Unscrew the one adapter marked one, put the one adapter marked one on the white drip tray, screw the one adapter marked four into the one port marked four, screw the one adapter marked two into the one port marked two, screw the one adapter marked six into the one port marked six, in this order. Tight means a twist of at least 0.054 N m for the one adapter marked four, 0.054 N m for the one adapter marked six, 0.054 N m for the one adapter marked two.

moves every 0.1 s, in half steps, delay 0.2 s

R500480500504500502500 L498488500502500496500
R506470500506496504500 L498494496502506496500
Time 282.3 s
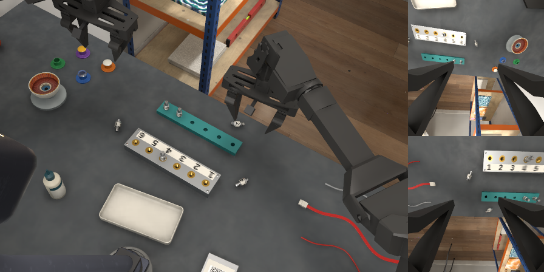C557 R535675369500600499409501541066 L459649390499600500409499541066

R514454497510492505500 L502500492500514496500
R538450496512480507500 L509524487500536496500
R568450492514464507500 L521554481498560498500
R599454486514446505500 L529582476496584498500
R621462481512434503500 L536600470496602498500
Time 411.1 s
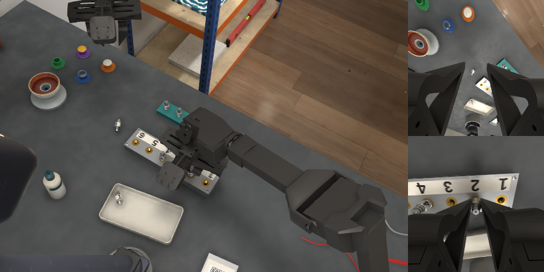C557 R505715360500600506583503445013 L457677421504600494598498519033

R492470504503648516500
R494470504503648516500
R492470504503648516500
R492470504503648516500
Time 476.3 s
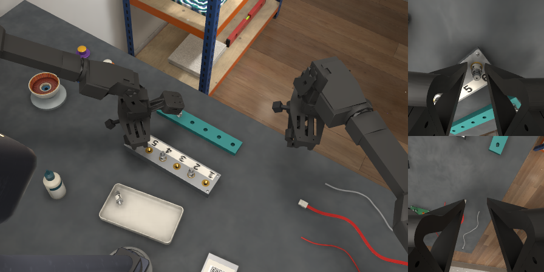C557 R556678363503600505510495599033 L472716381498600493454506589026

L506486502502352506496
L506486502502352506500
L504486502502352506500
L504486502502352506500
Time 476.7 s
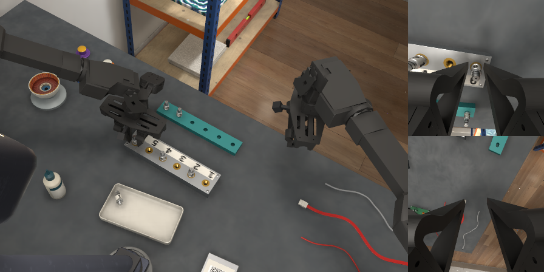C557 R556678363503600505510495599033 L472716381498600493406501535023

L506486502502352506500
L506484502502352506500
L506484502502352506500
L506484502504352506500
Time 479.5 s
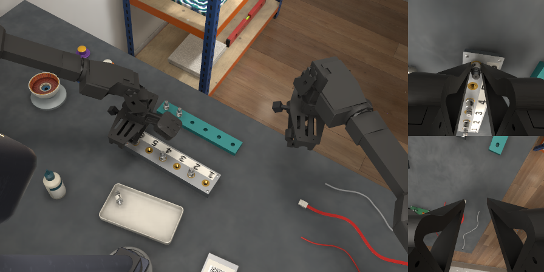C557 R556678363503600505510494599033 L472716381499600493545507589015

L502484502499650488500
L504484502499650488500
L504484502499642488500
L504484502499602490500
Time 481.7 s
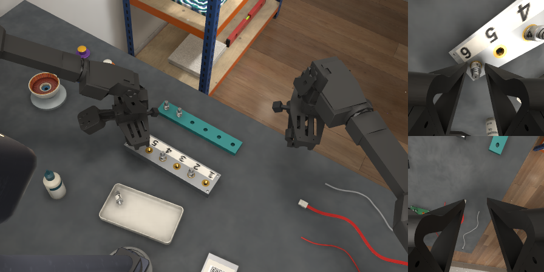C557 R556678363503600505510494599033 L472716381498600493544495410026

L493388516501476490500
L482376531501456490500
L465370546502430492500
L453368557502408492503
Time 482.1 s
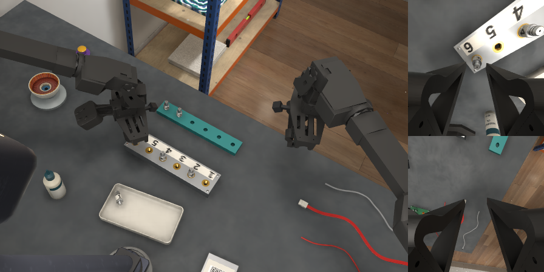C557 R556678363503600505510494599033 L471710381497600493547495412030

L446368563502396494500
L444372564502390494500
L448380563502394494500
L451390557502402494500
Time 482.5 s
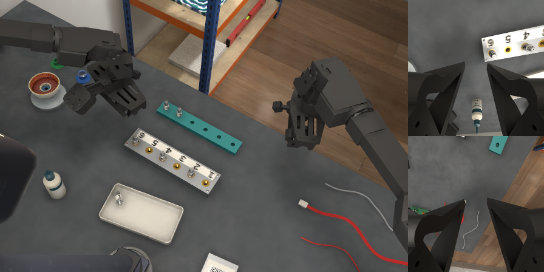C557 R556678363503600505510494599033 L464695388499600493580496440033

L463410544502426494500
L472428530504450494500
L485446517504472492500
hold
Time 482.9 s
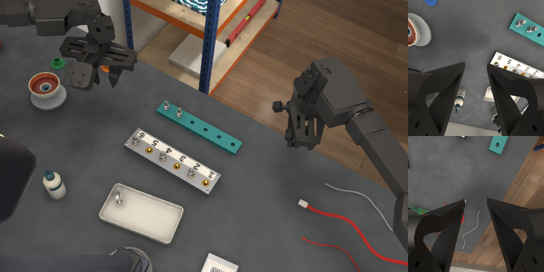C557 R556678363503600505510494599033 L456682397501600493599498490033

hold
hold
hold
hold
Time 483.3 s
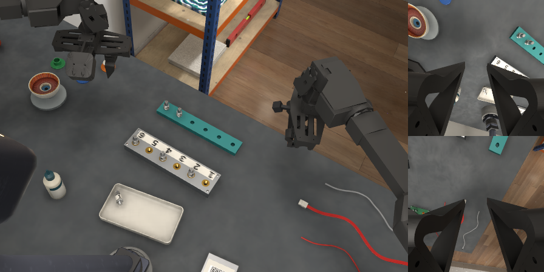C557 R556678363503600505510494599033 L454679399502600493600499501033

hold
hold
hold
hold
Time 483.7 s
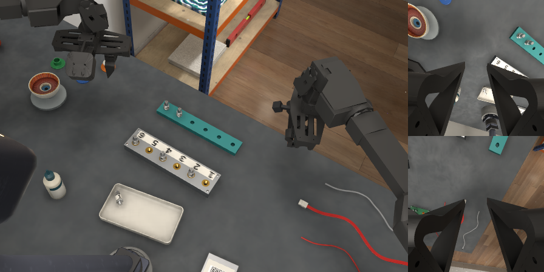C557 R556678363503600505510494599033 L454679399502600493600499501033

hold
hold
hold
hold
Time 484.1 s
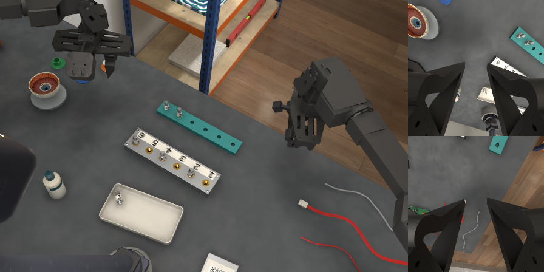C557 R556678363503600505510494599033 L454679399502600493600498501033

done
